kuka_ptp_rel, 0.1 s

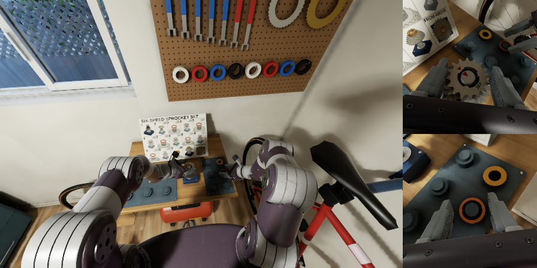R joints 27 37 65 67 100 45 14, 474 -222 42, 53 51 -67, 70 -72 1, 57. L joints -9 13 83 62 -63 -43 -157, 483 -11 130, 46 -68 -57, -83 -56 -1, 67. Torso joints 858. Base. Camera 23 -13 848, 69 -10 -71, -15 -99 0

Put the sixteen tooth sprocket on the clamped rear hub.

R: PTP_REL {A1 -0.14, A2 0.34, A3 0.04, A4 -0.30, A5 0.23, A6 -0.01, A7 -0.13}
L: PTP_REL {A1 0.02, A2 0.42, A3 0.09, A4 -0.35, A5 0.14, A6 -0.08, A7 -0.21}
L: GRIP(61.7)
